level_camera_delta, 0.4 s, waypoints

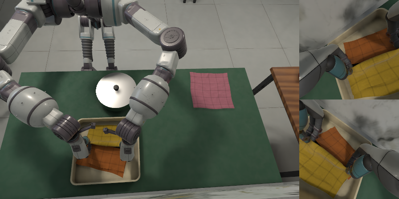R -270 990 202, -2 91 41, 7 41 -91, 0, tips 23 52 151, 29 71 154, 6 65 152. L -69 1000 193, -3 91 41, -5 -41 91, 0, tips 23 -52 151, 31 -70 155, 6 -67 153. Base. Camera 1850, 5 90 42, 100 -5 0

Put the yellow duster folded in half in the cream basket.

R500503497500500500500t501523490i500482493m500496498 L501504496501500500500t502478490i499518493m500505497 B500500500
